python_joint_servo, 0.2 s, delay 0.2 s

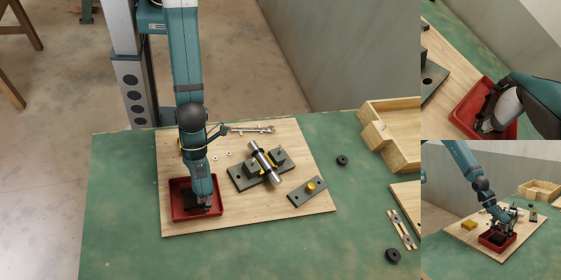R joints 81 57 78 7 0, 187 -682 42, 0 0 -100, 16 -99 0, 47, tips 16 4 124, 15 89 126, 6 44 72. Torso joints 694. Base. Camera 155 -972 725, 7 57 -82, 100 -3 7
arm.servo_j([1.409, 1.003, 1.369, 0.125, -0.003])
arm.gripper.move(0.047)
arm.move_thumb(0.016, 0.004, 0.124)
arm.move_index(0.015, 0.089, 0.126)
arm.move_middle(0.006, 0.044, 0.072)
torso.move(0.694)
base.move(0.000, 0.000, 0.000)

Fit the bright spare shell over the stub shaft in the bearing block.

arm.servo_j([1.409, 0.956, 1.388, 0.152, -0.002])
arm.gripper.move(0.046)
arm.move_thumb(0.015, 0.004, 0.124)
arm.move_middle(0.006, 0.044, 0.074)
